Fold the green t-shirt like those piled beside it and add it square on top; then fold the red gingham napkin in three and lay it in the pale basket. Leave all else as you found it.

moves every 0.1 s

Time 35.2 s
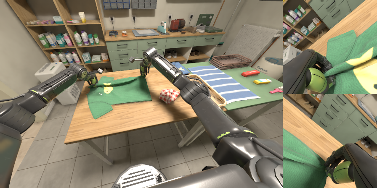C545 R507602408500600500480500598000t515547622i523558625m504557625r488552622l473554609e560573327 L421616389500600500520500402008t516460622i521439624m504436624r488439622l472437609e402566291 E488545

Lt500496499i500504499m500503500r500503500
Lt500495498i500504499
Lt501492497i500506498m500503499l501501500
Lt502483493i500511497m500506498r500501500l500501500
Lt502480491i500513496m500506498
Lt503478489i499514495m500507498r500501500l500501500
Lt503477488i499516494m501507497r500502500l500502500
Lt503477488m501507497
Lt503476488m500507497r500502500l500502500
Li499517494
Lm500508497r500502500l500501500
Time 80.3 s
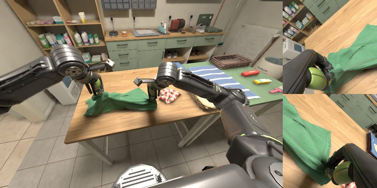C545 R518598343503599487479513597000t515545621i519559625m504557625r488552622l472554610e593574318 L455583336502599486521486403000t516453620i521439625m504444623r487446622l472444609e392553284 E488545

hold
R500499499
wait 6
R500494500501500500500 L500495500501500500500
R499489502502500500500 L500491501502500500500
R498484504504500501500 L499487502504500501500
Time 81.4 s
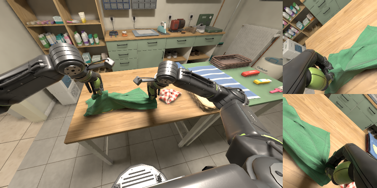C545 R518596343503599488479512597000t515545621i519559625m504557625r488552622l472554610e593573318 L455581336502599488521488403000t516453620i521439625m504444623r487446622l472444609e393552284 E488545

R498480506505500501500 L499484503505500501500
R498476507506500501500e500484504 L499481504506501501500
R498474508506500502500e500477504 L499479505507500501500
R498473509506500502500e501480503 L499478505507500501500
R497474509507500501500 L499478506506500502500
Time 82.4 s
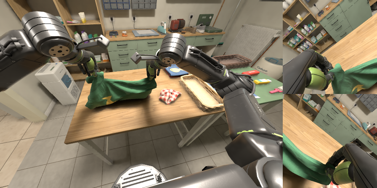C545 R515570355497599512479488597000t515545621i519559625m504557625r488552622l472554610e590559322 L453560345498599512520512403000t516453620i521439625m504444623r487446622l472444609e394543284 E488545

R498475511507500502500 L498477508507500502500
R498475511507500502500 L498476508507500501500
R498475511506500501500 L498476509507500501500i499521492
R497474511507500501500 L497475509507500501500
R497474512507501502500 L497474509507500502500m500506498
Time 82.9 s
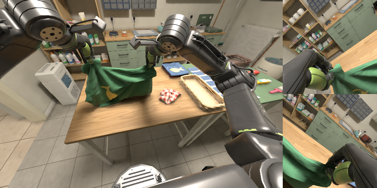C545 R514557362495597524480475595000t515545621i519559625m504557625r488552622l472554610e587554323 L452547351495597524520525405000t516453620i520439626m504444623r487446622l472444609e395539285 E488545

R497475512507500502500e496488501 L497475510507500502500r500501500l500501500
R497475512507500501500 L497475510507500501500t504477488
R498475512507500501500 L496475511507500501500e503489499
R497476512507500501500 L496475511507500501500
R497477513507500502500 L496476511507500502500t504477487i500522491m501506497r500501500l500501500
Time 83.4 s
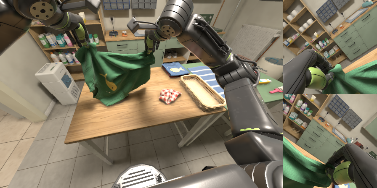C545 R512543370493593536481463591000t515545621i519559625m504557625r488552622l472554610e585548324 L449534358493593536519537409000t516452621i520439626m504444624r487446622l472445609e397533285 E488545

R497478514507500502500 L497477512507500502500m501507497
R498478514507500501500 L497478513507500501500
R497479514507500501500 L496479513507500501500
R496480515507500502500 L496480514507500502500
R496482516508500502500 L496481514507500502500
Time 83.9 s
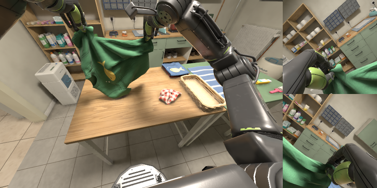C545 R510532379490587548482451585000t515545621i519559625m504557625r488552622l472554610e582545325 L448522366490587548518549414000t517452621i522439626m504445624r487447622l472446609e400530286 E488545

R497483517508500502500 L496482515507500501500
R497483517507500501500 L496482516508500501500
R496483517507500501500 L496483517508500502500
R496483518508500502500 L496484518508500502500
R496484519508500502500 L495484518507500501500
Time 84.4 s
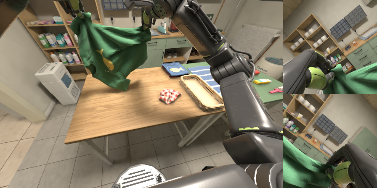C545 R508524389488581558483441579000t515545621i519559625m504557625r488552622l472554610e578543326 L445513375487581558516559421000t517452621i522439626m504445624r487447622l472446609e403529288 E488545

R496484520508500502500 L495484519507500501500e506497503
R496485520508500502500 L495485520508500502500e506498503
R496486520508500501500 L495485520508500502500e508499505
R495486521508500501500 L495486521508500501500e509500506
R495486522508500502500 L495486522508500501500
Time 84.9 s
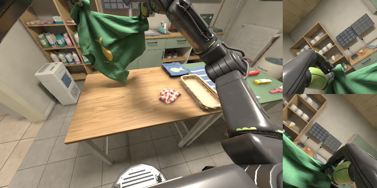C545 R505514402485570570485429569000t515545621i519559625m504557625r488552622l472554610e573542327 L442504389485571569514571431000t517452621i522439626m504445624r487447622l472446609e407528290 E488545

R496487523508500502500 L494487523508500502500
R496488523508500502500 L495488524508500502500
R496490521507500502500 L495490522508500501500
R496491519506500501500t504525487 L496491519507500501500
R497493514505500501500 L496493514505500501500
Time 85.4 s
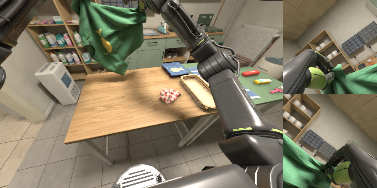C545 R503508415483560578487420559000t515545621i519559625m504557625r488552622l472554610e567542328 L440498402484560578512580441000t517452621i522439626m504445624r487447622l472446609e414528294 E488545

R498494509504500501500 L497495510504500501500
R499496504m501491496 L499496504
Rt504525486i501480492 L500498500
R500499498501501500500
Rm500490496l500499500
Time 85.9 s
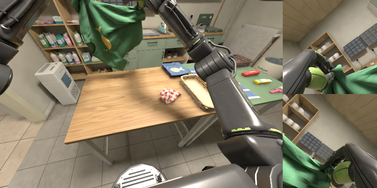C545 R502507418483557580488418556000t517546622i522558626m504557625r488552622l472554610e565542328 L439497405483557580512582444000t517452621i522439626m504445624r487447622l472446609e416528295 E488545

Rr500499500
hold
Rt502526486
Ri496480492
Rm501492496
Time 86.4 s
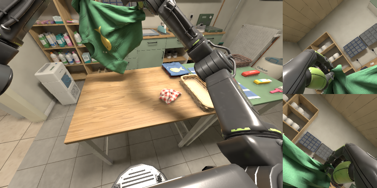C545 R502507419484557580489418556000t517546622i523558626m504554625r488551622l472553610e565542328 L439497406483557580512582444000t517452621i522439626m504445624r487447622l472446609e416528295 E488545

Rl500499500
Ri503478491r500499500
hold
hold
hold
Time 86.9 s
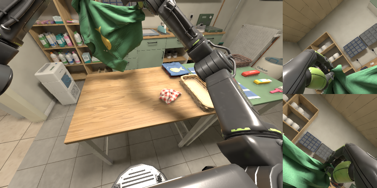C545 R502507419484557580489418556000t519548621i524559626m504553624r488550622l472552610e565542328 L439497406483557580512582444000t517452621i522439626m504445624r487447622l472446609e416528295 E488545

hold
hold
hold
hold
hold
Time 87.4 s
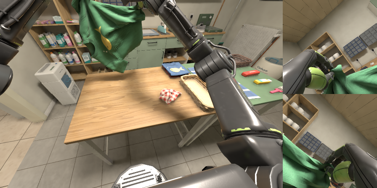C545 R502507419484557580489418556000t520548621i524559626m504552624r488550622l472552610e565542328 L439497406483557580512582444000t517452621i522439626m504445624r487447622l472446609e416528295 E488545

hold
hold
hold
hold
hold
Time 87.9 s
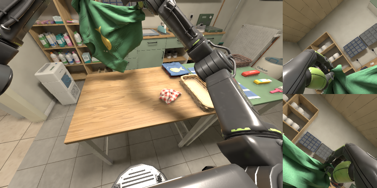C545 R502507419484557580489418556000t520548621i524559626m504552624r488550622l472552610e565542328 L439497406483557580512582444000t517452621i522439626m504445624r487447622l472446609e416528295 E488545

hold
hold
hold
hold
hold
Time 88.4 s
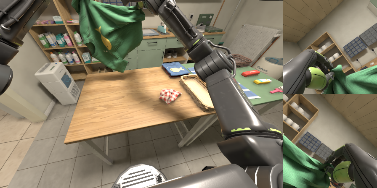C545 R502507419484557580489418556000t520548621i524559626m504552624r488550622l472552610e565542328 L439497406483557580512582444000t517452621i522439626m504445624r487447622l472446609e416528295 E488545

hold
hold
hold
R500502502 L500503500
R499507505499500500500 L499508502499500500500
R498512508498500500500 L498514504498500500500
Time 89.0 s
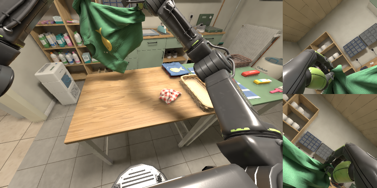C545 R502509420484558580489418557000t520548621i524559626m504552624r488550622l472552610e564543328 L439499406483558580512582443000t517452621i522439626m504445624r487447622l472446609e416529295 E488545

R498515509498500499500 L499518504498500499500
R498518506497500499500 L499520503497500499500
R499519503497500500500 L499521500496500500500e496506500
R500519499497500500500 L500520496496500499500
R501518494496500499500e508506499 L501519493497500499500
